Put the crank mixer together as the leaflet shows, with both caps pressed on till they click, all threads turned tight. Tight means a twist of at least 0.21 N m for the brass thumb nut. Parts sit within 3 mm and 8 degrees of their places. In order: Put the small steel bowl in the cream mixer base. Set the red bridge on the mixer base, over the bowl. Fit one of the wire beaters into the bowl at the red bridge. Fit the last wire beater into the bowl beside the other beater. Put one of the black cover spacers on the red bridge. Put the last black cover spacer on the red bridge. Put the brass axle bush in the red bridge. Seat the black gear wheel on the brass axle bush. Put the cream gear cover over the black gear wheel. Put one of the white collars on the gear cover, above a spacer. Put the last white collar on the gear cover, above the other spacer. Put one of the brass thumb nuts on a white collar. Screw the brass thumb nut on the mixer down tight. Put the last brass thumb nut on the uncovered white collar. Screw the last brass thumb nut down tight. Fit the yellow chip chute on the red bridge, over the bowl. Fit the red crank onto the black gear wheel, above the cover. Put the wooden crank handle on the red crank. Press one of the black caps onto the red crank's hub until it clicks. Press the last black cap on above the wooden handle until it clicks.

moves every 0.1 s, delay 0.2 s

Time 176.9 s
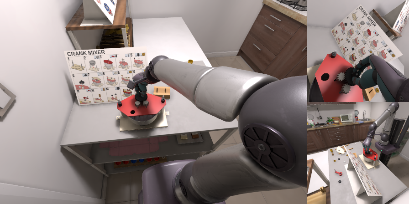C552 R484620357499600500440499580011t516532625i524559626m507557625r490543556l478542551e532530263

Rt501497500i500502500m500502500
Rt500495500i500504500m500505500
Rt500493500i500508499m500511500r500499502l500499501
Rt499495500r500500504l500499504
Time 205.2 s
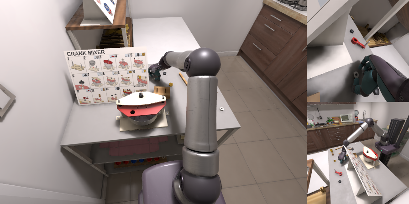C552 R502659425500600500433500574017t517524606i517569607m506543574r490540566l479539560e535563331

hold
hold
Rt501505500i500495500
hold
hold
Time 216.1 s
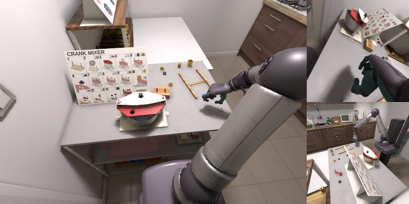C552 R580646360499600500404499529018t517524606i517569608m506544574r490540566l478539559e563543297

R534516499
R519509499
hold
hold
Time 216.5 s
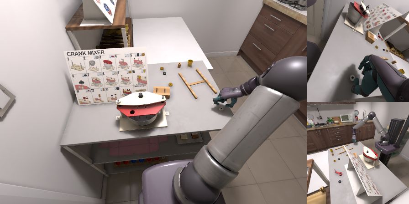C552 R596653359500600500405500530018t517524606i517569608m506544574r490540566l478539559e573551302

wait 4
R499499498
R498499498
hold
hold
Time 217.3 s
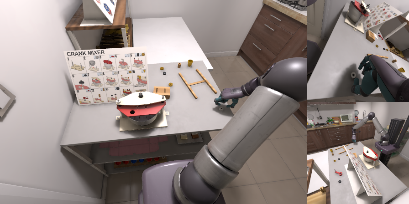C552 R597654359500600500405500530018t517524606i517569608m506544574r490540566l478539559e574553303

hold
hold
R499507499
R499515499500501500500
R499521499
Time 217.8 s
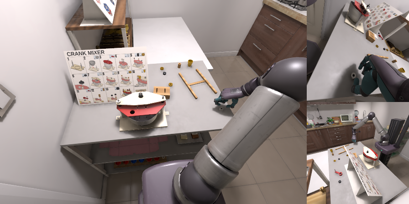C552 R597653359500600500405500530018t517524606i517569608m506544574r490540566l478539559e574552303

R499520499
R499514498
R499507498501500500500
hold
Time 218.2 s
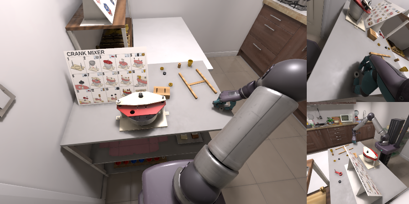C552 R597659359500600500405500531018t517524606i517569608m506544574r490540566l478539559e576554304

hold
hold
Rt501505500i501495500
hold
Ri500495500
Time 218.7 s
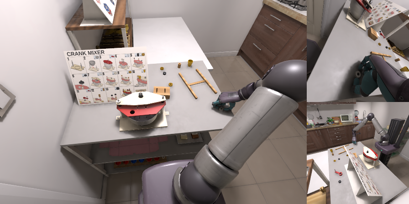C552 R597661359500600500405500531018t517524606i517569608m506544574r490540566l478539559e577555304

Ri500495500
Rt500501500i500495500
Rt500502500i501495500
Rt500503500i501495500
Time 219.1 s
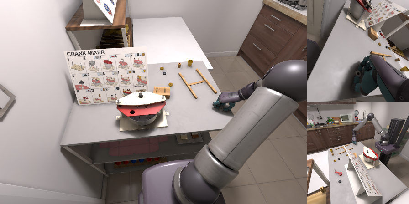C552 R597661359500600500405500531010t518529606i518564608m506544574r490540566l478539559e577555304

Rt500500499i500499499
Rt500502499i500497498m500500497r500500498l501500498
Rt500504498i500497497r500500497
Ri501495498m500500497l501500497
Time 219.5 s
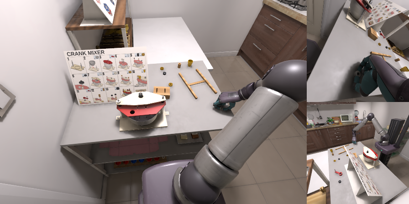C552 R597661359500600500405500531007t517530607i518560608m506544574r490540566l478539559e577555304

Rt501504498m500500497r500500497
Rm500500497r500500497l501500498
Rm500500497l500500498
Rm500500497r500500497l500500498
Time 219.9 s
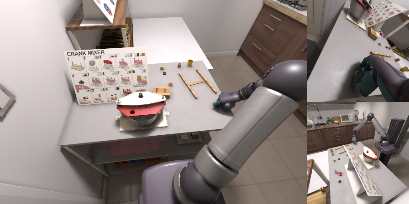C552 R597661359500600500405500531006t518531606i518561608m506544571r490540563l479539556e577555304

hold
Rm500500497r500501497l500501498
R499498499
R496490499t499503499m500500497l500501498
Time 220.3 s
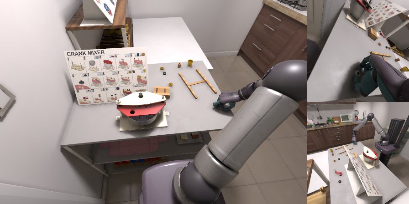C552 R597661359500600500405500531006t519532606i518561608m506544567r490540559l479539554e577555304

R491480498r499501498
R478469497500499500500
R464461496500498500500t500503498m500501499l500501499
R451458495500497500500
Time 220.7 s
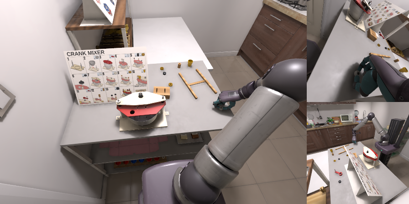C552 R595657359500600500405500531006t518532607i518561608m506544564r490541557l479541552e575554303

R443459494500497500500r500502499
R438463493500497500500
R435466493
R434469493500497500500
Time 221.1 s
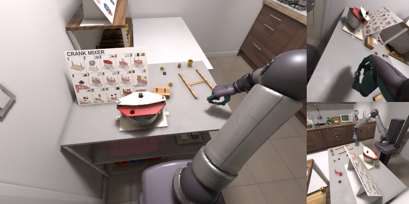C552 R581645358500600501404500528006t518532606i518561608m506545563r490543556l478542551e566545298

R433470492500497501500
R432471492500497501500
R432471492500497501500
R433471493499497500500
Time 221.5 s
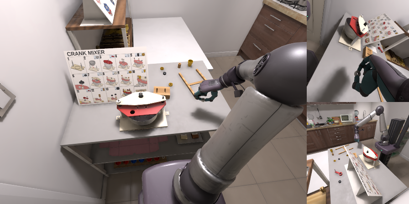C552 R561635357500600501403500525006t518532606i518561608m506545563r490543556l478542551e554537290

R433471492499497500500
R433471493500497500500
R433471492500497501500
R434471493500497501500
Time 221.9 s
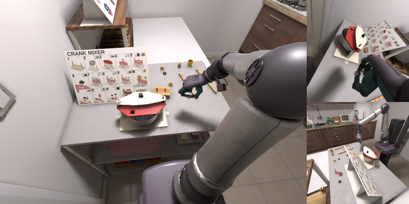C552 R540626355500600500402500522006t518532606i518561608m506545563r490543556l478542551e544533281

R437474492500497501500
R446481493500497500500
R458488494
R474494496
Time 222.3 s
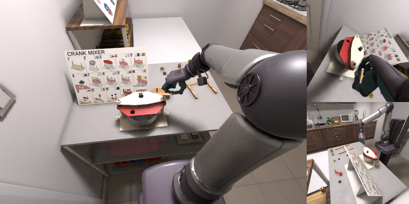C552 R519618354500600500402500519006t518532606i518561608m506545563r490543556l478542551e537531274

hold
hold
hold
hold
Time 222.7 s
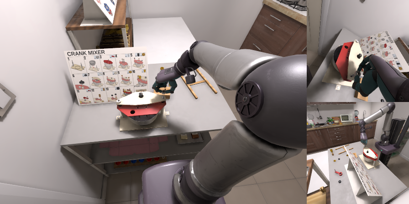C552 R511616353500600500402500518006t518532606i518561608m506545563r490543556l478542551e535530271

hold
hold
hold
R502500500
R503500500
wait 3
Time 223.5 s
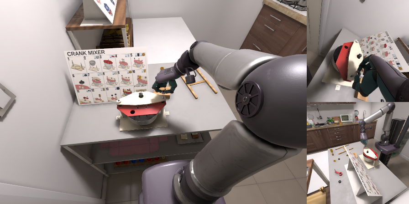C552 R511616353500600500402500518006t518532606i518561608m506545563r490543556l478542551e535530271

hold
R500501499
R500503499
R500505499
R500506499
R500506499
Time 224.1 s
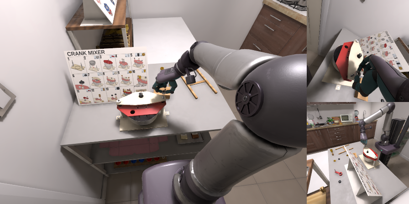C552 R511617353500600500402500518006t518532606i518561608m506545563r490543556l478542551e535530271

R500507499
R500507499
R501507499
R501507499
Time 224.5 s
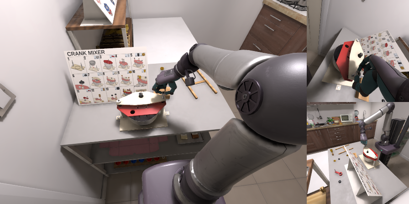C552 R511619353500600500402500518006t518532606i518561608m506545563r490543556l478542551e536531272

R501506499
R500506499
R500506499
R500507499
